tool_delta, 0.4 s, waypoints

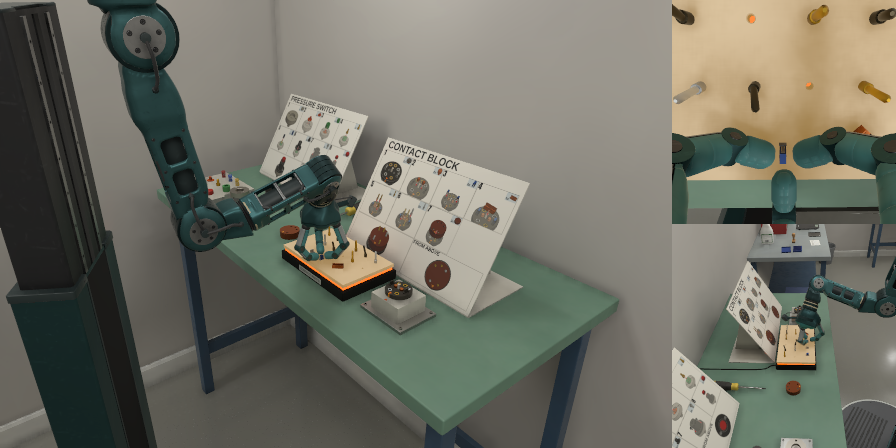R -39 603 1077, 1 100 -1, 13 -1 -99, 16, tips 0 -16 136, 14 8 136, -15 9 137. Base. Camera 650, 0 43 90, 100 1 0

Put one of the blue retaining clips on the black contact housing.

R501500504500500500499t500502500i498499500m503499499 B500500500
